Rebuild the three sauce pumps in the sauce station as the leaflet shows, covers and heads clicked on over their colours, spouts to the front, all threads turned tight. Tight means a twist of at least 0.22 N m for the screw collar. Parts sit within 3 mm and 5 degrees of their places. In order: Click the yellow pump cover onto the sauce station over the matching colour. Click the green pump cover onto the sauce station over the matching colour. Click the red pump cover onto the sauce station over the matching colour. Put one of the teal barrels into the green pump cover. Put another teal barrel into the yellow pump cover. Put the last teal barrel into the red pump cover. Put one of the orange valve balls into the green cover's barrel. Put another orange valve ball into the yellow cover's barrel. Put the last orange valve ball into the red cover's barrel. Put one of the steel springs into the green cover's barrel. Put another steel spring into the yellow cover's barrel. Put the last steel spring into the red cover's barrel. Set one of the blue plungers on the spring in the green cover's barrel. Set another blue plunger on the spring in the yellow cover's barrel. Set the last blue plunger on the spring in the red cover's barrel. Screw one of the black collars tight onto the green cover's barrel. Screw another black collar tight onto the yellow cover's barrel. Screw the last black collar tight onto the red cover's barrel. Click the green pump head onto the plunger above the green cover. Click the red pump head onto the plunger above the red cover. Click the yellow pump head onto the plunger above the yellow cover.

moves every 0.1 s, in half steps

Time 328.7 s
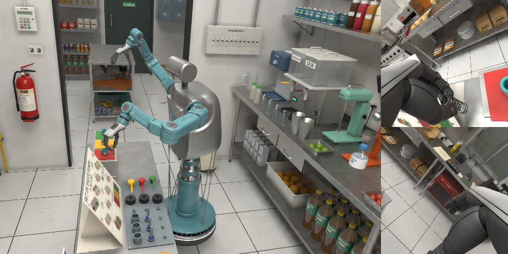C525 R391639782500600500406500466096t515488623i521606624m504606625e439646827 L410708616500600500570500571012t515467624i524438625m507440625e487669591

L434488583
L440494578500504503500
L448500569
L463510546500502500500
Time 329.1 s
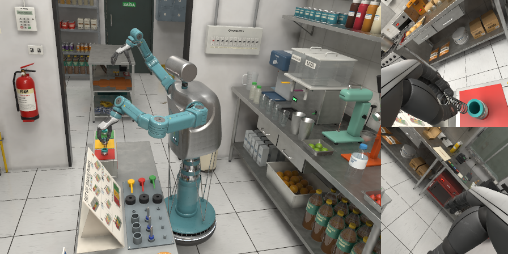C525 R391639782500600500406500466096t515488623i521606624m504606625e439646828 L396707634500600500572500569012t515467624i524438625m507440625e471668603

L478518526
L490514510t502487496m499508496
hold
hold
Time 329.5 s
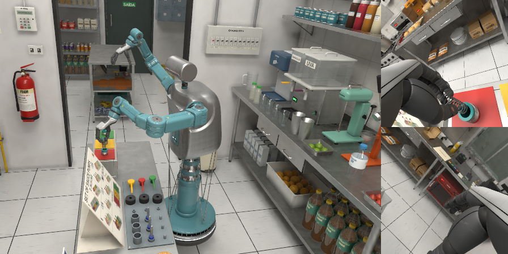C525 R391638782500600500406500466096t515488623i521606624m504606625e439646828 L394709636500600500572500569012t516467624i524438625m506441625e468669606

hold
L504504502497500503500
L507508502495500504500
L507510502
